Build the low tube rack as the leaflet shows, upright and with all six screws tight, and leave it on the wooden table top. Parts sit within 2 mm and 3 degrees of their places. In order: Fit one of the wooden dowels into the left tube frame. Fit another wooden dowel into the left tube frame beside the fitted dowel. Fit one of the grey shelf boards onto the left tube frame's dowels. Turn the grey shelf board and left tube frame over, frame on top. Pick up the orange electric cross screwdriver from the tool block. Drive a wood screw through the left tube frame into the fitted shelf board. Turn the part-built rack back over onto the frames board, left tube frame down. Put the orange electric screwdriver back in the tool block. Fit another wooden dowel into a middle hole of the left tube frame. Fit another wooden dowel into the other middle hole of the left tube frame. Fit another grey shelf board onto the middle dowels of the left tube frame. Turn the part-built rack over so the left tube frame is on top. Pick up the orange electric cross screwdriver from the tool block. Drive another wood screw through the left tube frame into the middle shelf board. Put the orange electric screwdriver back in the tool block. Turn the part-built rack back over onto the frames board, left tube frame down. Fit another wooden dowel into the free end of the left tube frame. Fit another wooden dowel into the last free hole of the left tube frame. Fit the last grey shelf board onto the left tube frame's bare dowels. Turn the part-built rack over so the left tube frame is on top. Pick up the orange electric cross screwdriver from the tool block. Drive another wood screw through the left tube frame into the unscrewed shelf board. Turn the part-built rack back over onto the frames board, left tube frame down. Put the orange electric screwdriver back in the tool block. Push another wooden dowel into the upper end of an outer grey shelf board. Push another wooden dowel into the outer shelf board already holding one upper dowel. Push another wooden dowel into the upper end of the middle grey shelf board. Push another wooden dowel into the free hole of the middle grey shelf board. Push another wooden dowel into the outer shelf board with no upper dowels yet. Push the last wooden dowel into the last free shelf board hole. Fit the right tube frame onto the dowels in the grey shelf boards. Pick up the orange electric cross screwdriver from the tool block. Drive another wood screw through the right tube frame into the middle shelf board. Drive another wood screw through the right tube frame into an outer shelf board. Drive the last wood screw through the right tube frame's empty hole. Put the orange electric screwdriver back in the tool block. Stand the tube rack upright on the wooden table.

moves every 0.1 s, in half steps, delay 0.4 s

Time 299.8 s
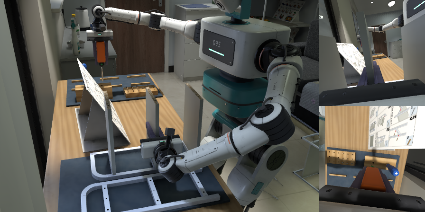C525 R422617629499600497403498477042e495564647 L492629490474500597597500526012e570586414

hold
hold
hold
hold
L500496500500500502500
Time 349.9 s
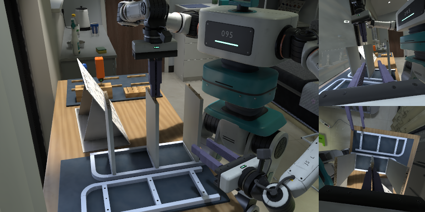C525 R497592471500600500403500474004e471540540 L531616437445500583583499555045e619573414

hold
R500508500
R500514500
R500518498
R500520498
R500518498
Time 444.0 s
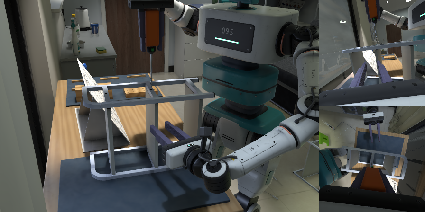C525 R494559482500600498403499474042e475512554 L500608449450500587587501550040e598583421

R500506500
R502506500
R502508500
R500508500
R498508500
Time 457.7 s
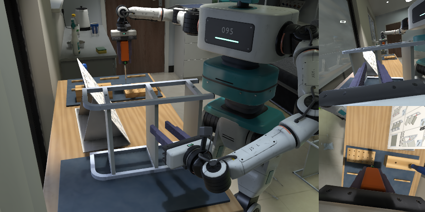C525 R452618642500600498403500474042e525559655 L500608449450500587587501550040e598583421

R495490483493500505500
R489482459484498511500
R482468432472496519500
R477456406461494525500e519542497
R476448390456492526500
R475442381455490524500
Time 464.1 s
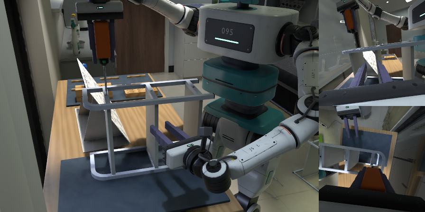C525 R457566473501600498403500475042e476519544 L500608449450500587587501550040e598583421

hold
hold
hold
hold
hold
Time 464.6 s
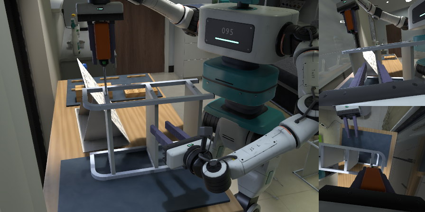C525 R457566473500600498403500475042e476519544 L500608449450500587587501550040e598583421

R500502500
R500506500
R502512500
R500518500
R500524500
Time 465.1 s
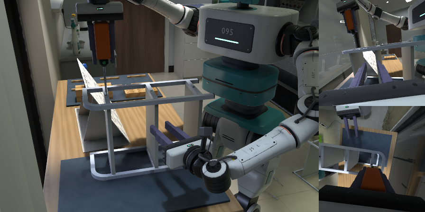C525 R457566473500600498403500475042e476519544 L500608449450500587587501550040e598583421

R500530500
R498534500
R498538500
R498540500
R498542500
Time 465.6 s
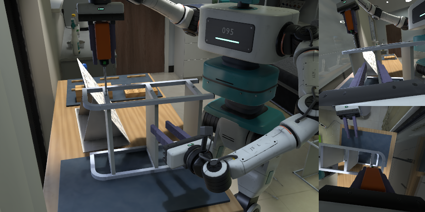C525 R458566473499600497403499475042e475519545 L501608449450500587587501550040e598583421

hold
R498542500
R498542500
hold
R498542500
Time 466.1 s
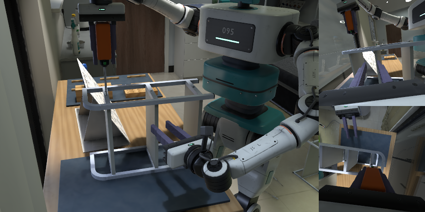C525 R458567473498600496403498475042e475519545 L501608449450500587587501550040e598583421

hold
R498542498
R498542498
R498542500
R498542500
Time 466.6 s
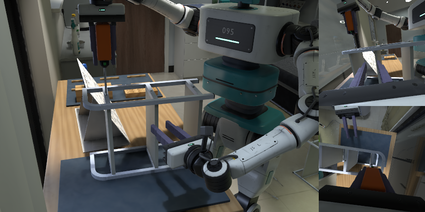C525 R458567473498600496403498474042e475520546 L501608449450500587587501550040e598583421

R498542500
R498544498
hold
hold
hold
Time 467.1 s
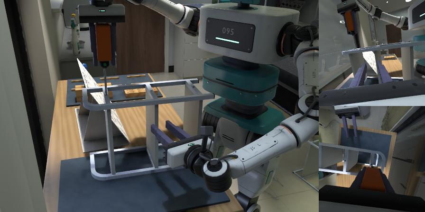C525 R458568473498600496403498474042e475520546 L501608449450500587587501550040e598583421

R498544500
hold
hold
hold
R498544498
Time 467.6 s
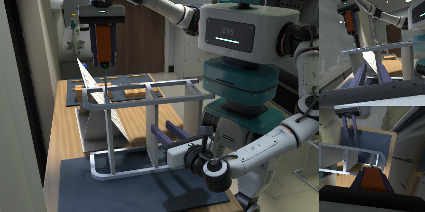C525 R458568473498600497403498474042e475520545 L501608449450500587587501550040e598583421

hold
hold
hold
R498542500
R498542500
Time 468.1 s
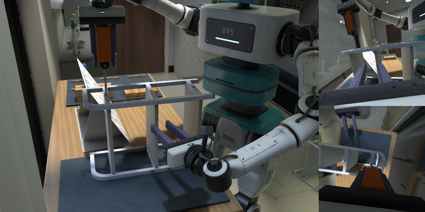C525 R458569473498600497403498474042e474520546 L501608449450500587587501550040e598583421

R498542500
R498544498
hold
hold
R498544500
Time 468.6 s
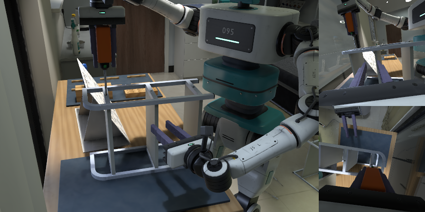C525 R458569473498600497404498474042e474520546 L501608449450500587587501550040e598583421

hold
hold
R498544498
R498544498
hold
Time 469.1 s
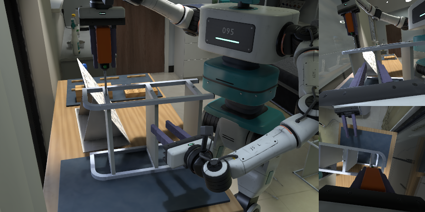C525 R458570473498600497404498474042e474520546 L501608449450500587587501550040e598583421

R498544500
hold
R498546500
hold
hold
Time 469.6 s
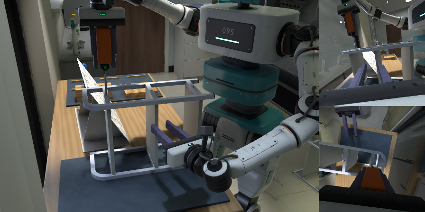C525 R458570473498600497404498472042e474521546 L501608449450500587587501550040e598583421

R496540497
R496530499
R498514500
R498496502
R497476507498502498500
R497458518494494501500
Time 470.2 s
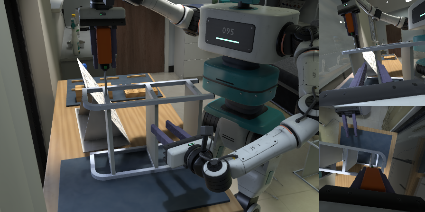C525 R458570473498600497404498472042e474521546 L501608449450500587587501550040e598583421

R491458539482484507500
R485474560472476509500
R481490582464470507500
R480500596460468509500
R481504602458470508500
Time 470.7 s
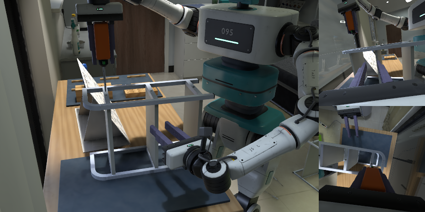C525 R457565474500600495404499472042e474519548 L500608448450500587587500550040e598583421

R482506607460474507500
R482512608464480506500
R481516610467486504500
R483520611471490503500
R487524612478494500500
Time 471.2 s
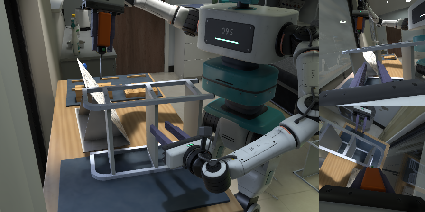C525 R452563497496592461415476452042e464528592 L500608449450500587587501550040e598583421

R489528612482498499500
R489532612486502499500e580564570
R491536612490504498500e579560557
R495540611494506497500e575550545
R499546612501508496500e573544536
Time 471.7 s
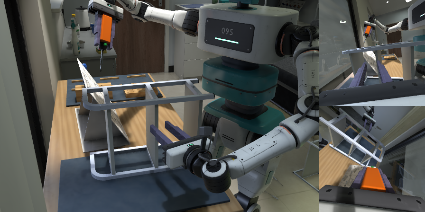C525 R447568527498575434423457453042e479551631 L500608449450500587587501550040e598583421

R503548613507510497500e568540527
R507550613511510498500
R509550614513512496500
R515552613517512495500
R519554614523512494500e555512512
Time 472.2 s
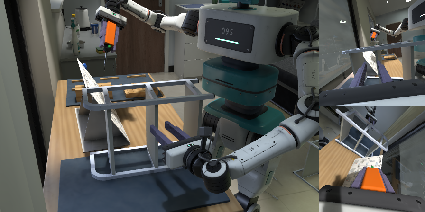C525 R445578558496569428420454461042e501567647 L500608449450500587587500550040e598583421

R523554614527512495500e551508510
R527554615530512493500e551500510
R531552616532512492500e557476513
R537550617536514491500e556456515
R543548618541514487500e549458511
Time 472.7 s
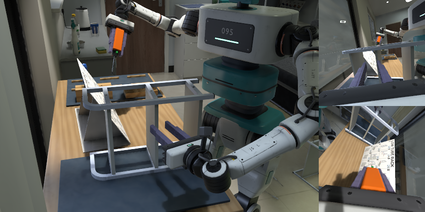C525 R449593589490577437415461465042e520574652 L500608449450500587587501550040e598583421

R547544617543516486500e542468506
R548538611544516484500
R550534603542516481500e529440506
R540524581534514484500e522442504
R527512552524510490500
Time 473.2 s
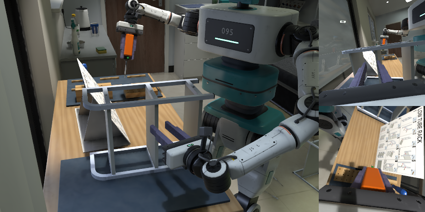C525 R458607621491593465408479466042e535568655 L500608449450500587587500550040e598583421

R514504525513506494500
R505500507
hold
R500498500
hold
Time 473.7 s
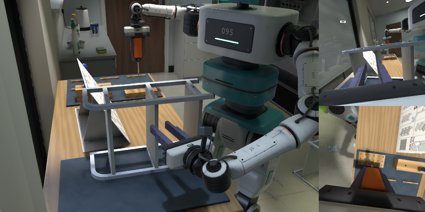C525 R470616645502600498403501475042e543557655 L500608449450500586586501550040e598583421

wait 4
R496508499500500502500
R490520498500498502500
R484530499499498504500
R480536498497498504500
R486536499497498504500e494520499
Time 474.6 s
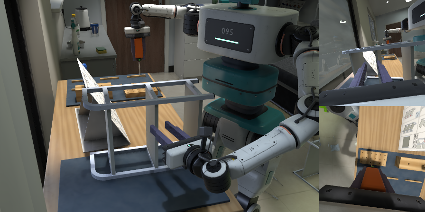C525 R470616646503600500403503476042e543556656 L500608449450500587587501550040e598583421

R490532498500498502500
R496526499
R500520500
R500514500
R500510500
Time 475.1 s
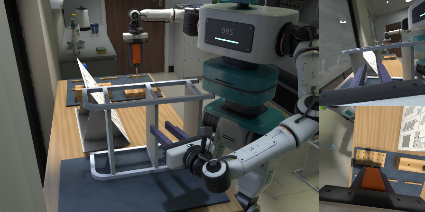C525 R466625646501600498403500474042e541559656 L500608449450500586586501550040e598583421

R500508500
R500508498
hold
R500508500
R500500500
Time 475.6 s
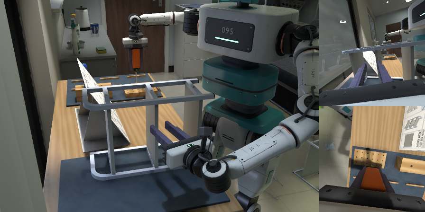C525 R466630646500600499403500474042e540560655 L500608449450500587587501550040e598583421

R500492500
R500480500
R500466500
R500456500e504496501
R500450500
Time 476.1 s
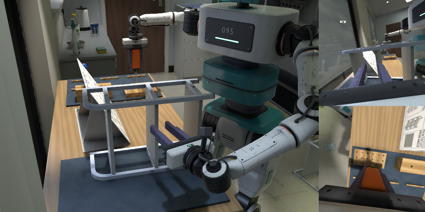C525 R466631646500600499403500474042e540560655 L500608449450500587587501550040e598583421

R500456500
R500468498
R500482500
hold
hold
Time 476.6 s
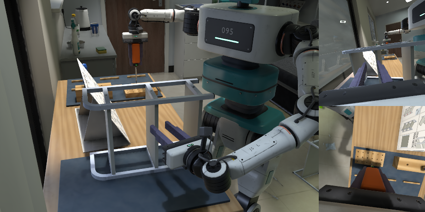C525 R466622646500600499403500474042e540559656 L500608449450500587587501550040e598583421

hold
hold
R497490481494506499500
R493480460487514495500
R486466432475524493500e469510500
R483452407467532490500e463492501
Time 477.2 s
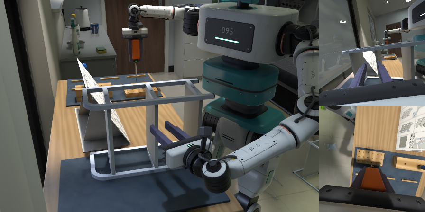C525 R466618646500600499403500474042e540557656 L500608449450500587587501550040e598583421

R479442392463536489500e463476501
R479438386461536489500e467488500
R479434386463536489500e470502498
R478432388467534492500e472508497
R482428389469530492500
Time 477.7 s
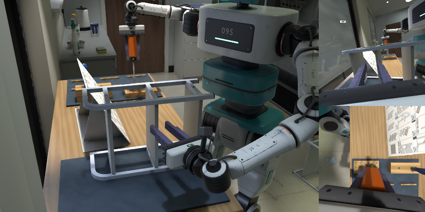C525 R463611632504598481400502491042e534557656 L500608449450500587587501550040e598584421

R486428392471526493500
R489428394475522493500
R493424395479518494500
R499422396483514495500e457498492
R505422399485510493500
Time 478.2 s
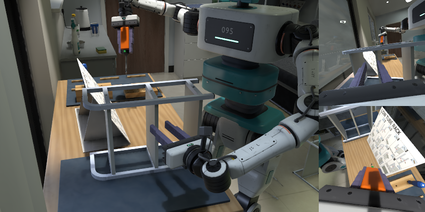C525 R458593601501587450403514521042e526555655 L500608449450500586586501550040e598583421

R512424403487506492500
R522424404491502492500
R532426406494498491500
R540430406496492489500
R550436410500488488500e394498435
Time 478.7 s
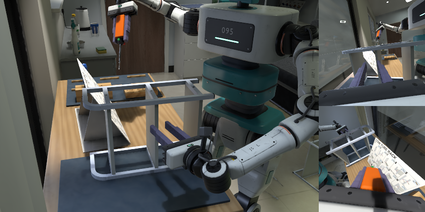C525 R457572572498576435409525533042e515554653 L500608449450500587587500550040e598583421

R559440411505486487500
R569448413507484485500
R577458415511484484500
R583470418515486486500e420478385
R588480421516486489500e440462385
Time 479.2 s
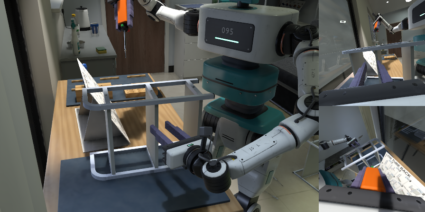C525 R466553546508574433411535528042e491551641 L500608449450500587587501550040e598583421

R594492424522490492500
R593504426525494497500
R591516429528496501500
R590524433531500508500
R589530435534504514500
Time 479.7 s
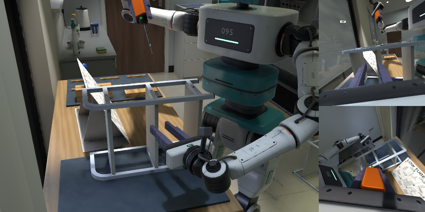C525 R488543523526579445412543520042e466546610 L500608449450500587587500550040e598583421

R585536439535506521500e537426369
R577542445534508525500e557418380
R568542452533510529500e576414396
R551532465526508523500e571432424
R533522478515506515500e554456453
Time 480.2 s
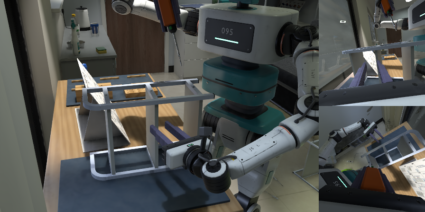C525 R513548504523593471410532531042e463530572 L500608449450500587587501550040e598583421

R512510490505504507500e526478482
hold
hold
hold
hold
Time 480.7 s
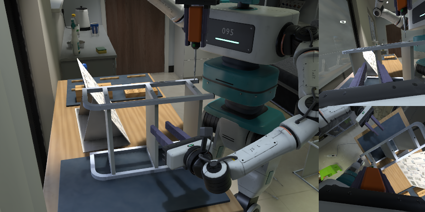C525 R530558492500600498409501542042e480511547 L500608448450500587587501550040e598583421

hold
R500498500
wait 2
R500500500
R498504498502500500500
R498508498
R498508498
R498508500
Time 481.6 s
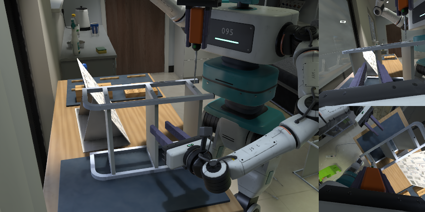C525 R530558492499600498410500543042e481510546 L500608449450500587587501550040e598583421

R500508500
R500506500
R500506500
R500506500
R500506500
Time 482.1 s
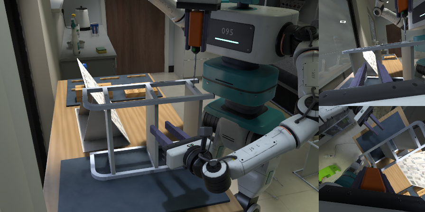C525 R529561492499600499410500543042e480511546 L500608449450500587587501550040e598583421

R500506500
R500508500
R500510500
R500510500
R500508500
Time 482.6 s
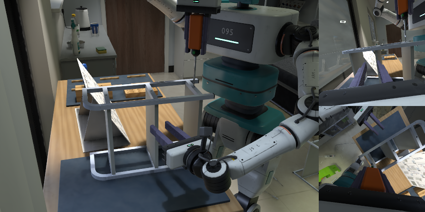C525 R529563491499600498410500543042e480512546 L500608449450500587587501550040e598583421

R500508502
R500510502
R500498500
hold
hold
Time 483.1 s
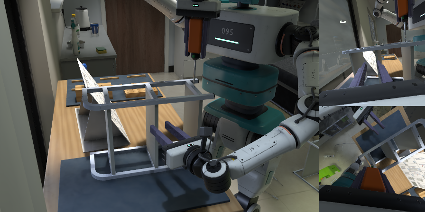C525 R529566491499600498410500543042e479513545 L500608449450500587587501550040e598583421

hold
hold
hold
R500500500
R500504500
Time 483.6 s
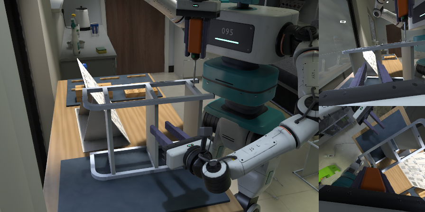C525 R529566491499600499410500543042e479514545 L500608449450500587587501550040e598583421

R500510500
R500516500
R498522500
R498528500
R498530500
R498532500
hold
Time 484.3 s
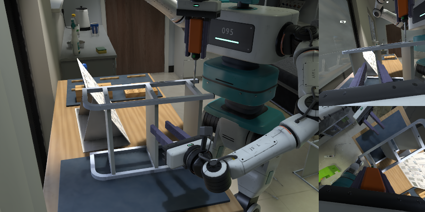C525 R530566491499600498410500543042e479514545 L500608449450500587587501550040e598583421

R498532500
R498532500
R498532500
hold
R498532498
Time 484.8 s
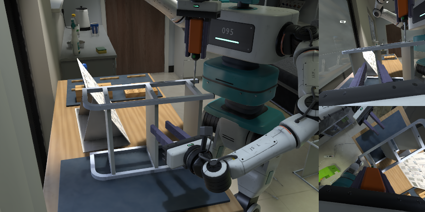C525 R530567492499600498410500543042e479514545 L501608449450500587587501550040e598583421

hold
R498532498
hold
R498532500
R498532500
